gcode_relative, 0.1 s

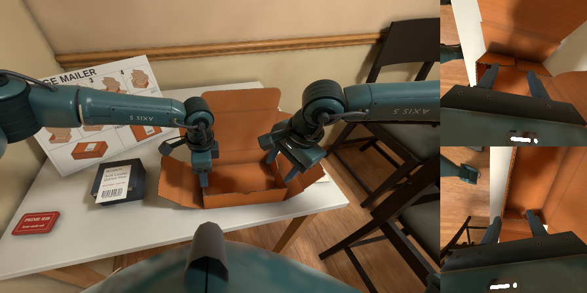R 395 -170 145, 11 9 -99, 85 50 14, 54. L 441 27 79, 1 0 -100, 100 5 1, 61. Base. Head -3 46. Camera 109 -4 527, 70 -4 -71, -5 -100 0

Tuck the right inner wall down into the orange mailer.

T1 G91 G1 X5.0 Y-14.6 Z6.1 A-2.1 B-2.0 C5.1 S56.5
T2 G91 G1 X0.0 Y0.0 Z0.0 A0.0 B0.0 C0.0 S61.9
